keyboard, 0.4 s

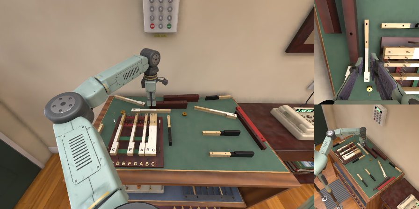R -31 425 539, 0 100 0, -1 0 -100, 19. Base. Camera 519, 0 64 77, 100 0 0

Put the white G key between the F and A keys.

> a1 f43
